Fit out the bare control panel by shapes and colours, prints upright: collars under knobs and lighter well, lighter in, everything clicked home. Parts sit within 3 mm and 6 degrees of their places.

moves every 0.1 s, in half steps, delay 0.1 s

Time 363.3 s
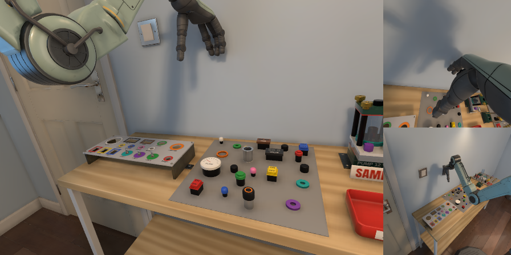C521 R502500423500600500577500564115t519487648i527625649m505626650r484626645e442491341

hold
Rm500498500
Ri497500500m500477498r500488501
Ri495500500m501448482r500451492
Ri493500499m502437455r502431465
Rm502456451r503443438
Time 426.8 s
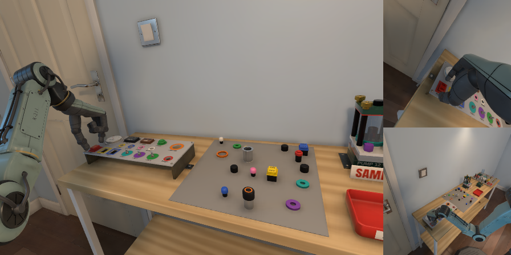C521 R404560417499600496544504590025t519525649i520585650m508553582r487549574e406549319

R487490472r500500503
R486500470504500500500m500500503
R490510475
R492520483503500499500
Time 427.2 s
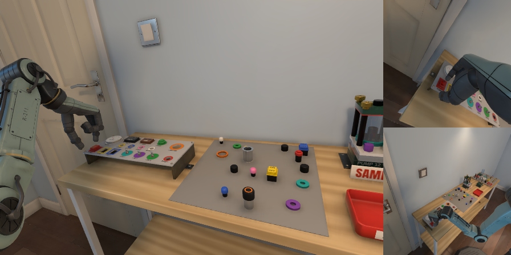C521 R401558412499600499544501590022t519527649i520585650m508552588r487549579e405550314

R495528492
R499532497
R499534497
R499540497
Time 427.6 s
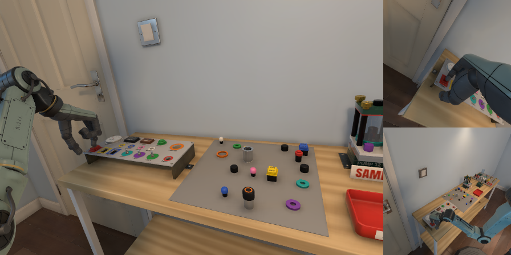C521 R400561410500600502544498590021t519528649i520584650m508552589r487549579e406551309

R499540497
hold
Ri499503501
hold
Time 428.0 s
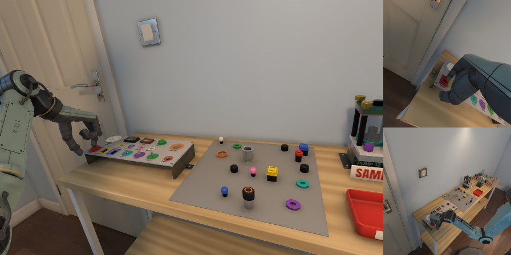C521 R400561410501600505545495589021t519528649i520583649m508552589r487549579e406551307

R498534496t500497500i499507501
R499514497t500494500i499511502
R508492495t500493500i499514502
R537470491i499513501
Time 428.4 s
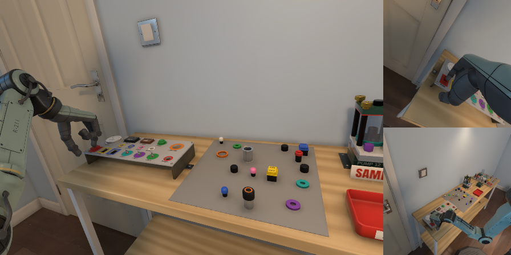C521 R400561409500600503544497590027t519523649i520587650m508553589r487549579e406551307

R570454481i500505500
R591466471i500497499
R600486467i500495499
R604498468
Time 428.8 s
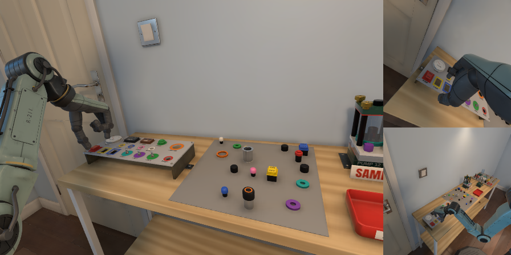C521 R416554404499600501544500590034t519520649i519595650m508553589r487549579e409551309

R606500469498500499500
R604500468
R604500468
R604500468
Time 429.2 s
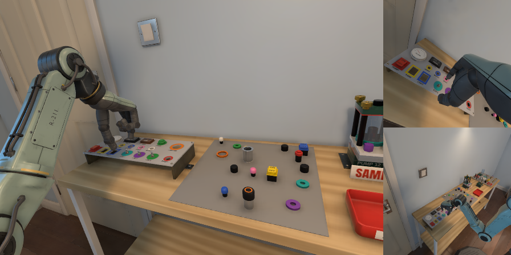C521 R439554397499600500544501590034t519520649i519593650m508553589r487549579e412551304

R603500469499500497500
R603500469
R604502468
R604502468
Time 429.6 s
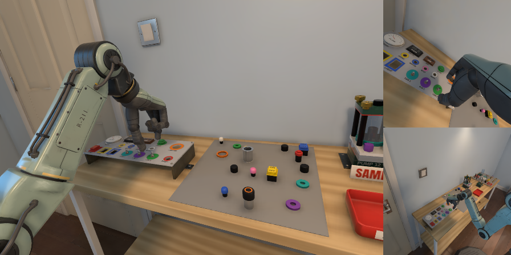C521 R462554390499600500543500590034t519520649i519593650m508553589r487549579e417551305

R603500469501498498500
R604500468
R604500468
R604500468
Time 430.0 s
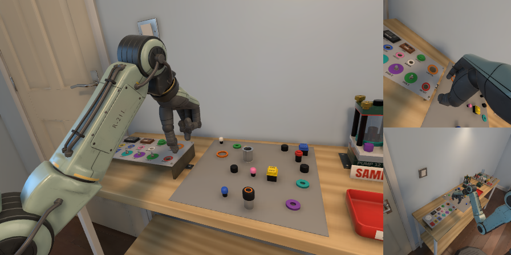C521 R486554382499600500542500591034t519520649i519593650m508553589r487549579e425550307

R604500468
R604498468498500499500
R603500469
R602500468
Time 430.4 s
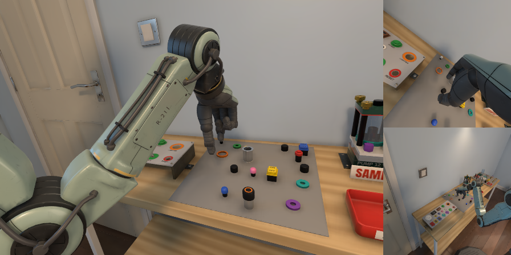C521 R509554375499600500542500591034t519520649i519593650m508553589r487549579e438546310

R602502468
R599512469
R590526472
R568540480
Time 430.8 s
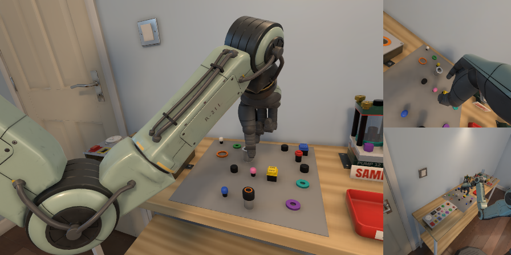C521 R531556368499600500542501591034t519520649i519593650m508553589r487549579e452541311

R541550488
R518548495
R503536499
R497520501
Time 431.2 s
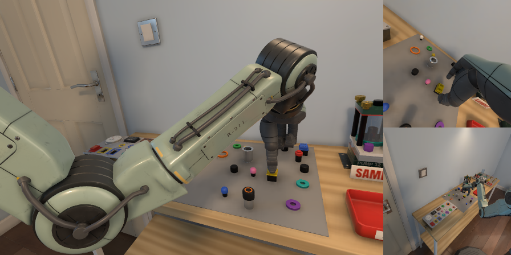C521 R539566365499600500542501591034t519520649i519593650m508553589r487549579e456539309

hold
hold
hold
hold
R499512502t500503500i500497500
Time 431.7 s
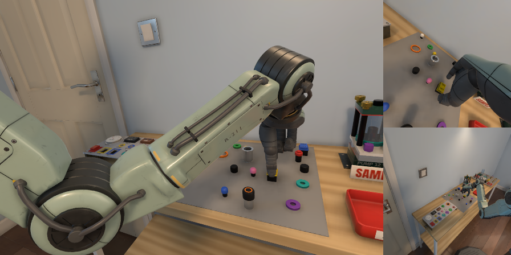C521 R539568365500600500542500591034t519520649i519593650m508553589r487549579e455540309

R499522502t500504500i500496500
R500526500t500504500i500496500
R502522501t500504500i500496500
R500514500t500504500i500496500
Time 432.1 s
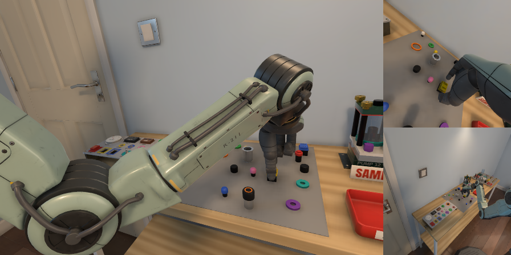C521 R539571366500600500542500591029t520523649i519589650m508553589r487549579e454541309

Rt500504500i501496500
Rt500504500i501496500
Rt500504500i500496500
Rt500504500
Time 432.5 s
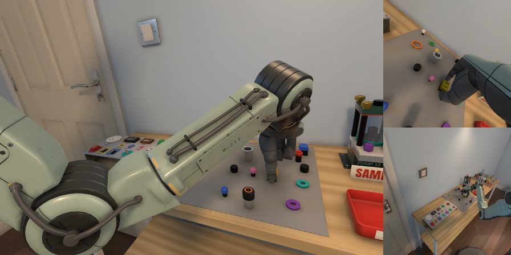C521 R539573366500600500542500591022t520528649i520585650m508553589r487549579e453541308

Rt500504500i500497500
Rt500504500i501496500
Rt500504500
Rt500502500i500499500
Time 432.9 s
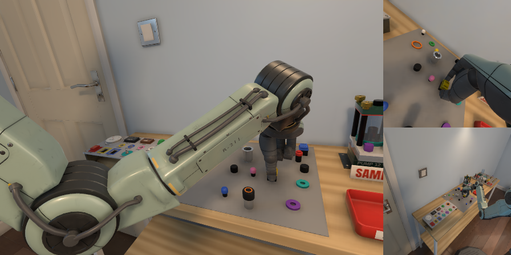C521 R539573366500600500542500591016t520532649i520581650m508553589r487549579e453541308

Rt500507498i500494498m500500498r500500498
Rt501513496i501488497m500500496r500500496
Rt501514496i502486497
R500496500t501514497i502486497m500500496r500500497
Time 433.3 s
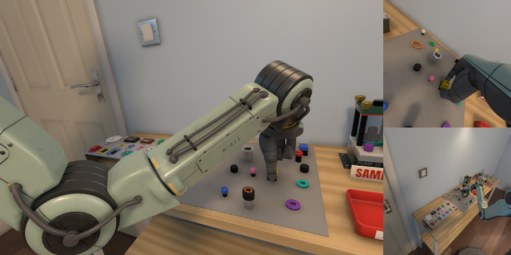C521 R539573366500600500542500591013t520534648i520580650m508553586r487549576e453541308

R500478500m500500496r500500497
R499456502m500500496r500500497
R488432504t501514496m500500496r500501497
R472418510m500500496r500501497
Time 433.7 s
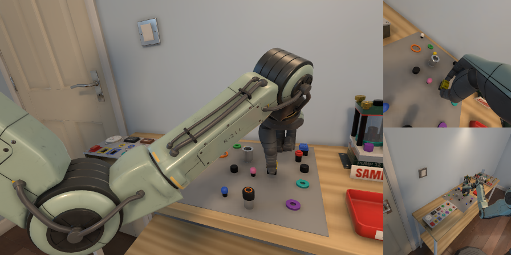C521 R539566366500600500543500591013t520534649i520580650m508553581r487549572e455540309

R446428520
R421450530m500501497r500501497
R406472535
R401488536
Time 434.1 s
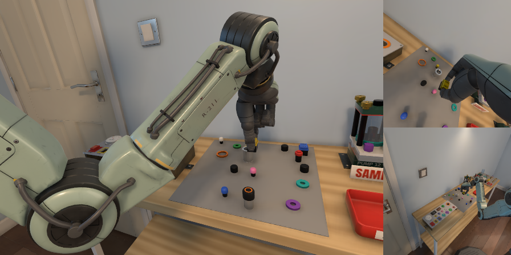C521 R525553371501600500543500590013t520535648i520580650m508553577r487550569e452541311

R401498536m500500499r499501499
R401500536
R401500536
R401500536
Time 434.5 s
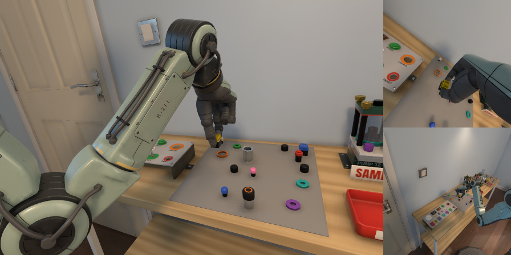C521 R503552379501600500543500590013t520535648i520580650m508554576r486551568e439546312

R401500536
R403500535
R403502535
R401500536
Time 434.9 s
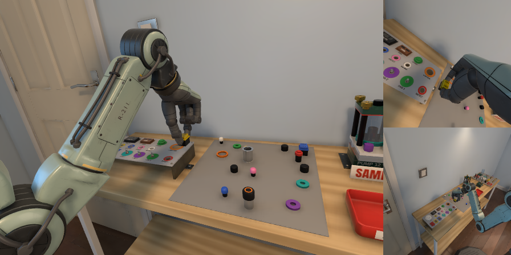C521 R482552387501600500543500590013t520535648i520580650m508554576r486551567e428549311

R401500536
R401500536
R402500537
R403500535
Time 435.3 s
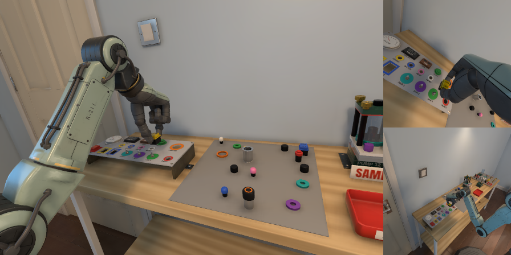C521 R460552395501600500543500590013t520535648i520580650m508554576r486551567e419550309

R402500534
R401500536
R402500537
R403500535
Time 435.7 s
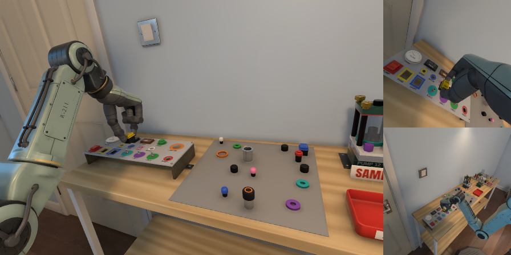C521 R438552403501600500543500590013t520535648i520580650m508554576r486551567e414550310

R406502535
R413504532
R430518524
R451532516
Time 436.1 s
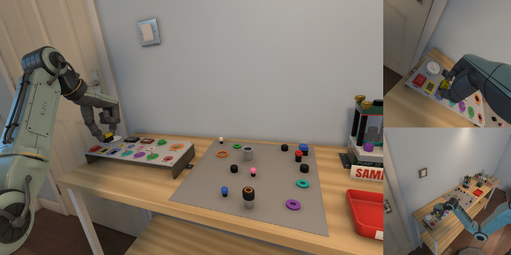C521 R418553410500600500543500590013t520535648i520580650m508554576r486551567e410550314

R476534508
R493528503
R500516500
hold
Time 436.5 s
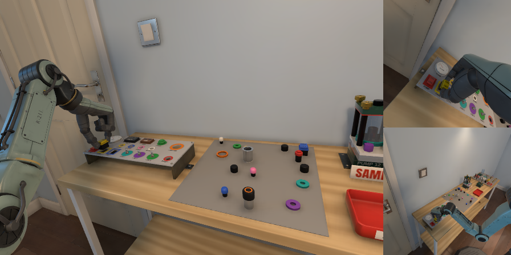C521 R413559412500600499542500591013t520535648i520580650m508554576r486551567e408550312

hold
hold
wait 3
R501502498503500499500
R499506497506502499500
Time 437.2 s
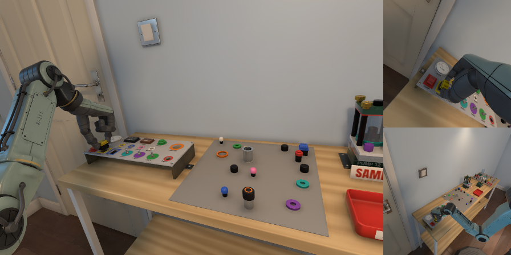C521 R413560412500600500542500591013t520535648i520580650m508554576r486551567e409550312

R499506497
R500506500
R500508500
R500508500
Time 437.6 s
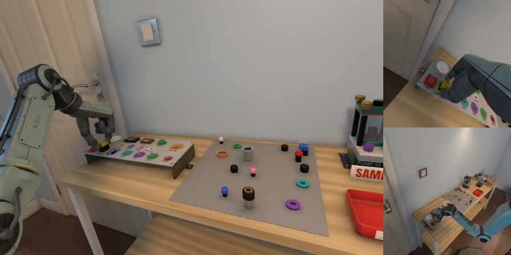C521 R413561412500600502543498590013t520535648i520580650m508554576r486551567e409551309

hold
hold
R500500500
hold
hold
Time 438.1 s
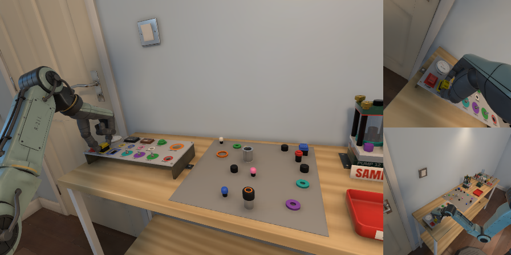C521 R413562412500600502543498590013t520534648i520580650m508554576r486551567e409551308

R500504500
R500508500
R500506500
hold
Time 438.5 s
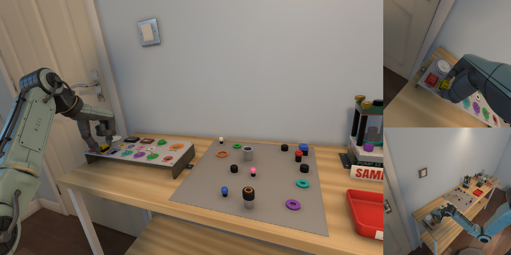C521 R413563412500600502543498590013t520534648i520580650m508554576r486551567e409551308

hold
Rt501507498i501493498
R500498500t500499500i500499500
Ri500501500
hold
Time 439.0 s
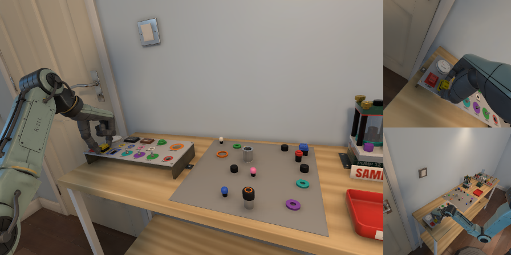C521 R413563412500600502543498590015t520533648i520581650m508554576r486551567e409551308

Rt500500499i500501500
R500498500t500499500i500501500
Rt500496500i499503500
R500496500t500497500
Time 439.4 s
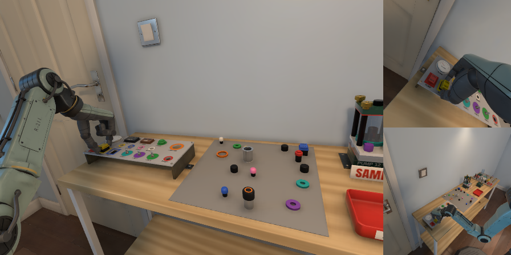C521 R413563412500600502543498590017t519532648i520583650m508554576r486551567e409551308

R500488500t500497500m500499505r500499504
R499478497m500499507r500499506
R495476490m500500507r501499506
R490480482m499500507r501499506
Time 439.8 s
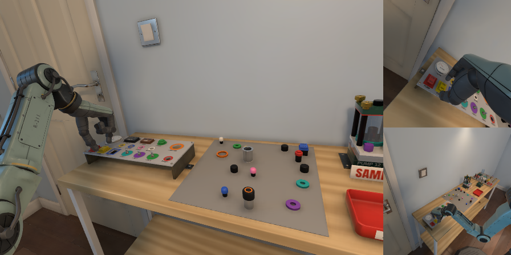C521 R413559411500600502543498590021t519529648i520585650m508553582r486550572e408551309

R489490476497500501500i500499500m499500506r500499506
R489500474494500501500i500499500m500499504r500499504
R491512480m500500503r500499502
R493520488
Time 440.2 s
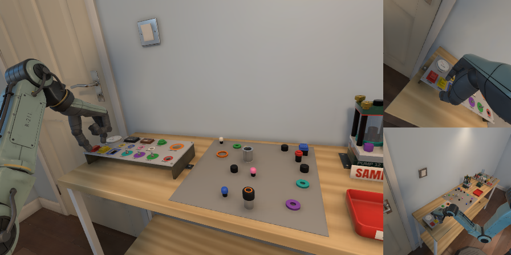C521 R410558406500600500543500590021t519528648i520585650m508552588r486549579e408551308

R497528493r500500501
R499530497
R499534497t500499500
R499540497
